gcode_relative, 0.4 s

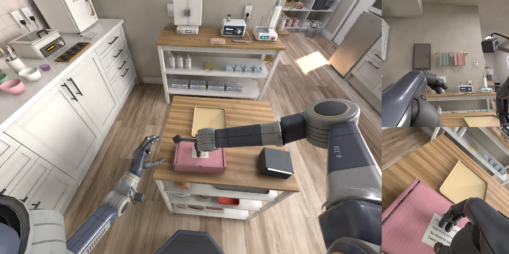R 485 -3 891, -12 4 -99, 99 1 -12, 25, tips 15 27 124, 24 67 126, 7 67 125, -10 41 66, -21 39 60. L 442 159 957, 70 -60 -38, -61 -23 -76, 80, tips 15 0 125, 24 -95 126, 6 -95 126, -10 -40 66, -21 -39 60. Base. Head 4 50. Camera 110 7 1512, 64 4 -77, 7 -100 0

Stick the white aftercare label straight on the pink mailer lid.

T1 G91 G1 X-16.1 Y7.8 Z-11.9 A0.0 B0.0 C0.0 S24.9
T2 G91 G1 X-1.3 Y0.9 Z0.6 A0.1 B-0.1 C-0.2 S96.0
T2 M100 (thumb) -0.4 5.1 -1.2
T2 M100 (index) 0.0 -3.4 -0.8
T2 M100 (middle) 0.0 -3.5 0.1
